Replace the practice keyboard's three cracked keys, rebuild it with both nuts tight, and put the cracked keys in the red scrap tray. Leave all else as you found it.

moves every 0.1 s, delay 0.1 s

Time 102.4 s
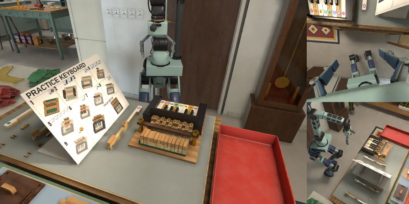C533 R507589501500600501400500501138e515509587

hold
R500499500
R500495500e500495500
R500489500e500488500
R500484500e500483500
R500480500e500481500
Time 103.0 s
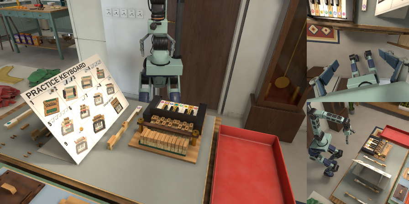C533 R507585501500600501400500501138e515505588

R500476500e500480500
R500474500e500479500
R500477500e500479500
R500479500e500479500
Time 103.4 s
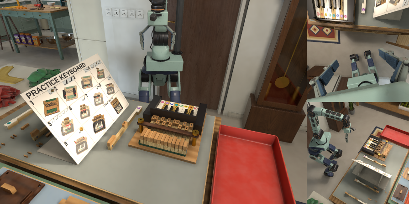C533 R507575501500600501400500501138e515496588

R500480500e500480500
R500481500e500480500
R500481500e500480500
R500480500e500480500
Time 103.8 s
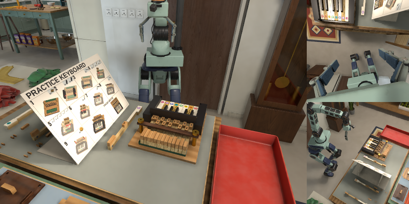C533 R507566501500600501400500501138e515487588

R500480500e500480500
R500479500e500479500
R500480500e500479500
R500480500e500479500
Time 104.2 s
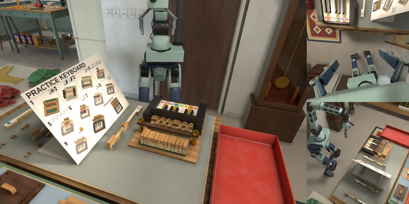C533 R507558501500600501400500501138e515480588

R500480500e500479500
R500479500e500479500
R500479500e500479500
R500480500e500480500
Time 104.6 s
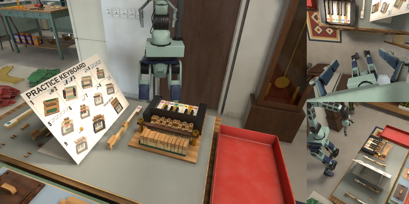C533 R507548501500600501400500501138e515469588

R500480500e500480500
R500481500e500480500
R500484500e500480500
R500488500e500482499
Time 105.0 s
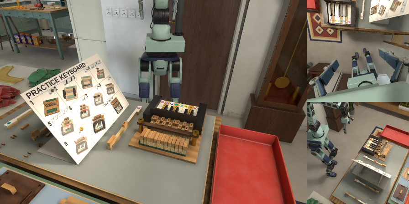C533 R507540501500600501400500501138e515462588

R500494500e500490499
R500498500
hold
hold
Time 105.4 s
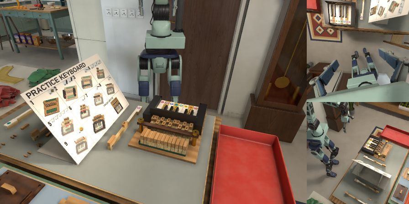C533 R507537501500600501400500501138e515457587

hold
hold
B503501498
B510505491
B521510482
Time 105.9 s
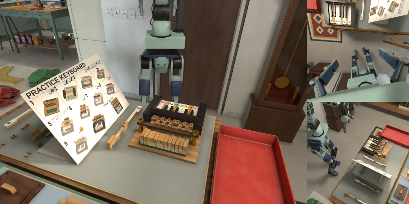C533 R507537501500600501400500501138e516457586

B533516473
B543520466
B550522460
B555524455
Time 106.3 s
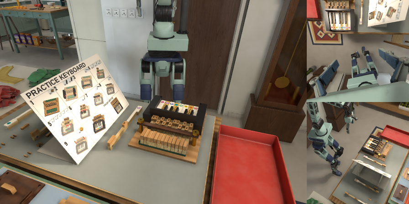C533 R505537489500600500400500509138e520457574

B557525453
B558526452
B556525454
B552523457
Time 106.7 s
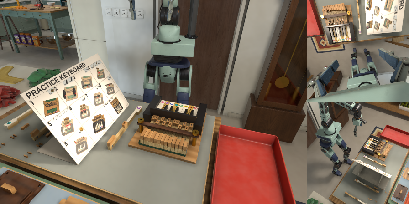C533 R497537464500600501403500524138e526457543

B545520463
B537517470
B527513477
B516508486
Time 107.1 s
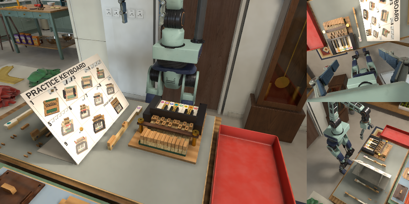C533 R491537449501600501406500533138e527457528

hold
hold
hold
hold
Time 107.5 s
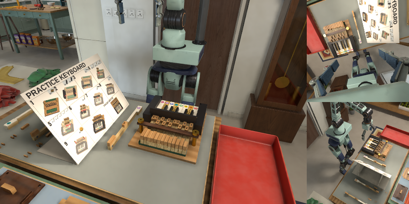C533 R489537446500600501407500536138e527457524

hold
hold
R500502486500508500500
R500505471500518500460
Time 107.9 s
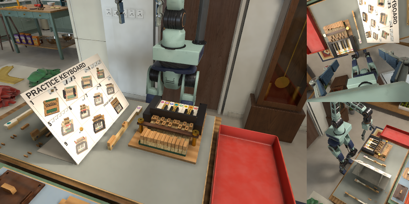C533 R489537445500600501407500537138e526458522

R499513459500528500460
R499521456499536500460
R499530459499541500460
R500538464499545499460
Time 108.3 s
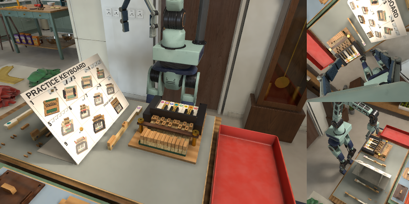C533 R489542430500600501428500569113e522461510

R499544470499548500460
R499547476499550500460
R500548481499550500470
R500549486499550500500
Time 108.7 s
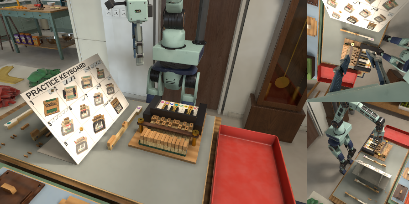C533 R488563416501600501500499600048e520469491

R500551489499550501500
R499552491499549501500
R499552493499548500500
R500553495499547500500
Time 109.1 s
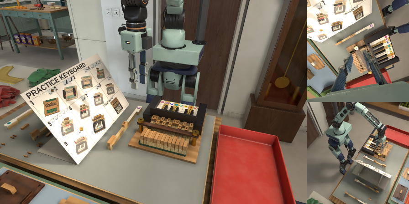C533 R488585411500600501568499573040e522477479

R500553497499543500500
R500551498500539500500
R499544499500532500500
R500534499499523501500
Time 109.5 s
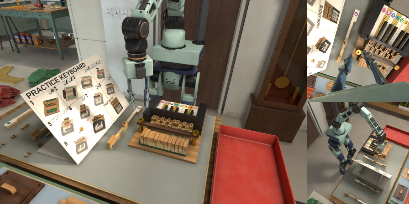C533 R488606409501600501597499525040e524485471

R500519500499512501500
R500506500
hold
hold
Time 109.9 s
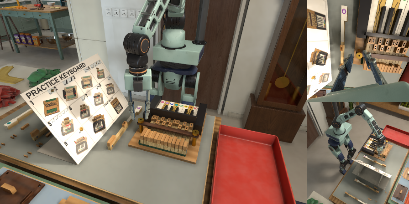C533 R488615409500600500600500504040e525490466

hold
hold
R502505497
R504510495
R504513495
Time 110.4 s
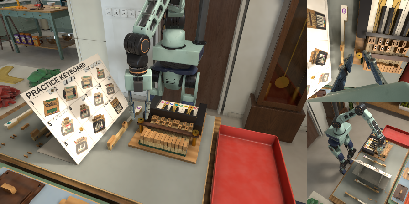C533 R489616408500600500600500504040e526491465

R502512498
R500507500
hold
hold
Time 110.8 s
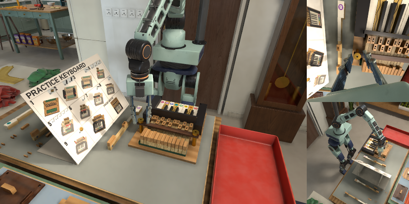C533 R489620407500600500600500504040e525493464

R500504500501500500471
R500503500
R499502501
R501501501
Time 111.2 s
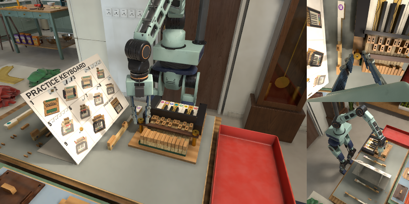C533 R489620407500600500600500504024e525493464

hold
R501500501
R501500501500496499500
R501500501500480500500
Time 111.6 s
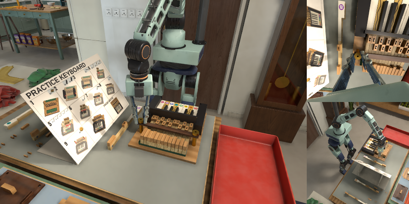C533 R489620407500600500600500505023e525493464

R501500500500462500500
R501500500500454500500
R501499500500453500500
R501499500500452500500
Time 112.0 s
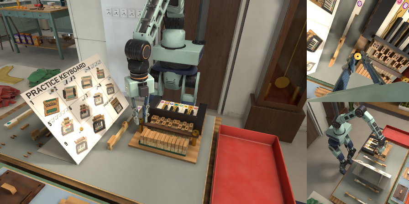C533 R489620407500600500583500556023e520492465

R501499500500452500500
R500500500500453500500
R500500500500453500500
R500499499500453500500
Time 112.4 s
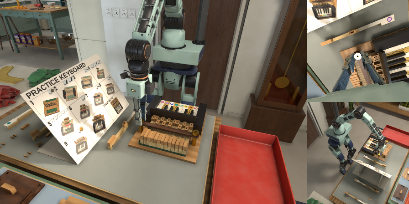C533 R489620408500600501525500597023e513491467

R500499499500453500500
R500499499500453500500
R500499499500453500500
R500499499500453500500
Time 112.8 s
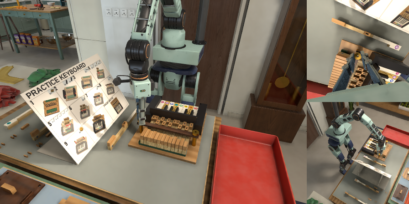C533 R489620408499600501456499590023e507491470

R500499499500453500500
R500500499499453501500
R500500499499453501500
R500499498500453501500
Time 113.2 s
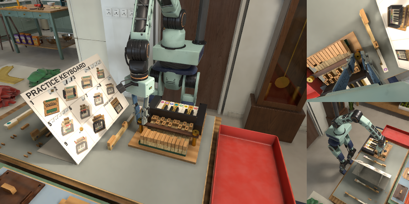C533 R489620408499600500412499547023e502491471

R501499498500453501500
R501499498500453501500
R501499498500453501500
R501499499501453501500
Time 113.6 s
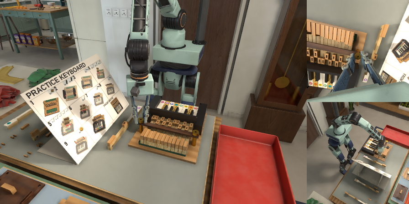C533 R489620408499600500405499469023e494493474

R501500499501452501500
R501499499501452501500
R501499499500453500500
R501499499501453500500
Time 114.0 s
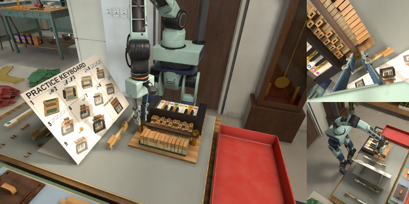C533 R489620408498600501449500414023e489495476

R501499499501452501500
R501500499501453501500
R500500499501454501500
R500499499501453501500
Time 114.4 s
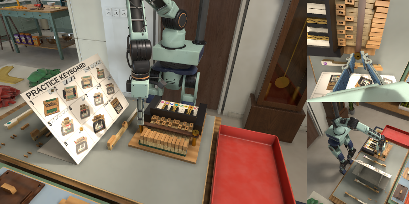C533 R489620408496600501518501402023e484498477

R500499499501453501500
R500499499501459501500
R500499499501476501500
hold
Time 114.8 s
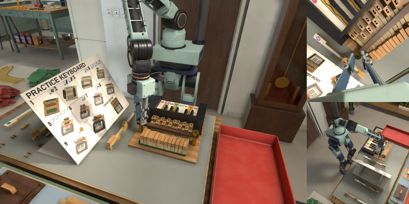C533 R489620408496600499572502431023e479500479

hold
R500500500500500500500
hold
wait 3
R500500500500500500515
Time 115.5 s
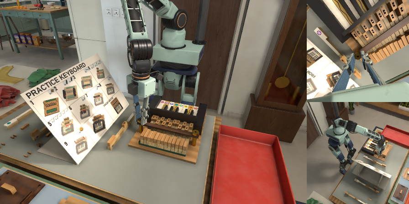C533 R489620408496600499574503433023e479500479

R500500500500500500511
hold
hold
R500500500500514500500
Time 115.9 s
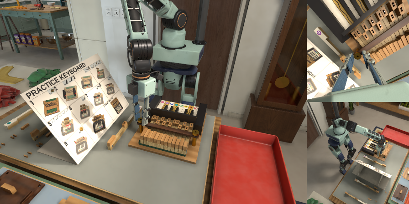C533 R489620408496600499574503433034e479500479

R500500500499536500500
R500500500498551500500
R500500500498556499500
R501500500498555499500
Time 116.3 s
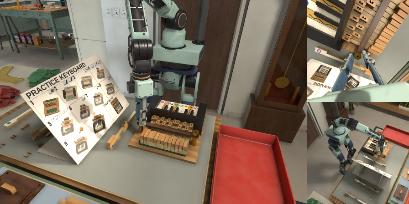C533 R489620408495600499527501404034e484497478

R500500500498556499500
R500500500498556499500
R500500500498556499500
R500500500498556499500e515495494
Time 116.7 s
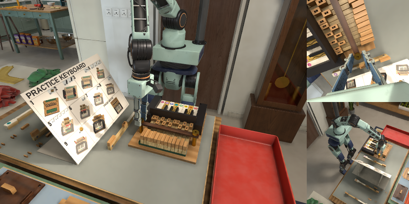C533 R489620408496600499446497416034e491494475

R500500500498556500500
R500501499498556499500
R501502499498555499500
R500502499498555499500
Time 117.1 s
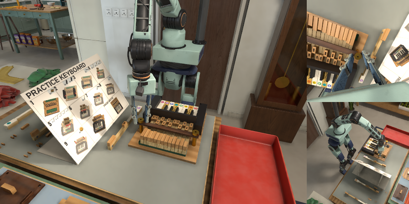C533 R489620408496600499401496485034e499491473

R500502499498556500500
R499502499498556500500
R500502500498556500500
R499502500498556500500
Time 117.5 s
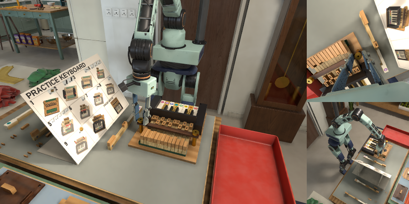C533 R489620408496600499423497564034e507490470

R499502500498556500500
R499502500498556500500e515502494
R499502500498556499500
R499502500498556500500
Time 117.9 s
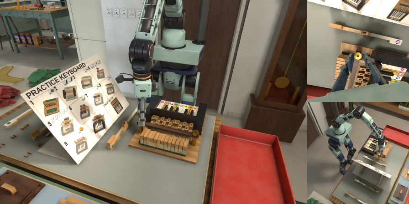C533 R489620407496600500507501600034e516490467

R501501500498556500500
R501500500498556500500
R499500500498556500500
R500500500498556500500
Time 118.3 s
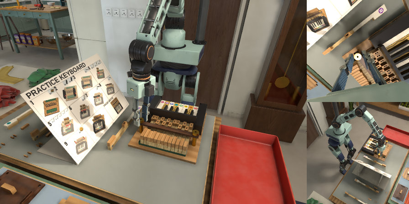C533 R489620407496600500573503569034e523491465

R501500498497555500500
R500501495497543500500
R500504498499521500500
hold
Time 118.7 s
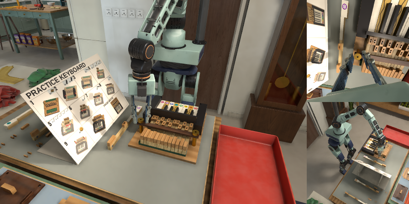C533 R489619408496600500600504505034e531493463

hold
R499505498500500500477
R499507497501496500500
R499507497501476501500
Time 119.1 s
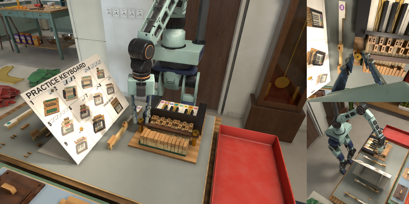C533 R489619407496600500600504506026e530494463

R498507498502455501500
R499506500502445501500
R499506500502442501500
R498506500502443501500
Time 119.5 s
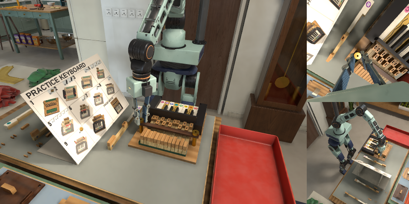C533 R489619407496600500577503563023e526492464

R498506499502442501500
R498506499502442501500
R497506498502442501500
R497506498502442501500
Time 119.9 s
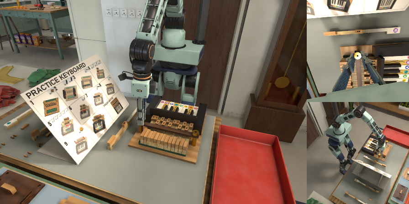C533 R490620407496600500493500600023e516490467

R497506497502442500500e475503505
R497506497502442501500e475504505
R498506496502442501500
R498506496502442501500
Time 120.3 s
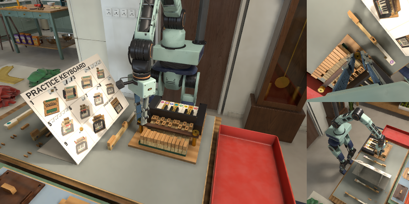C533 R489620408496600499421497562023e507490470

R498506496503441501500
R499506496502443501500
R499506496501443501500
R499506496501442501500
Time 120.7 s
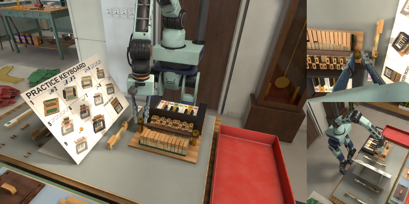C533 R489620408496600500402496481023e499492472

R500506496502442502500
R500506496502443502500
R500506496501441501500
R500506496501441500500
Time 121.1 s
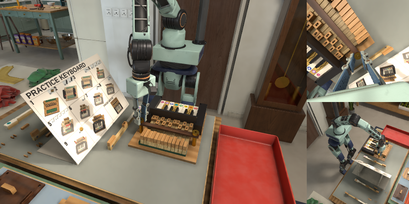C533 R489620408495600501450498414023e491494475

R500506497501443500500
R500506497501442501500
R500506497502442501500
R500506497502443501500e480515505
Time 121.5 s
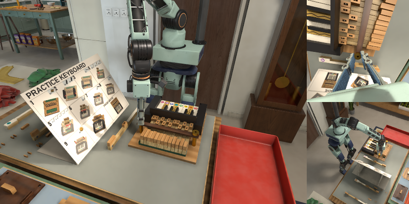C533 R489620408495600500531502405023e484498477

R500505498502446500514
R500506498501465500511
hold
hold
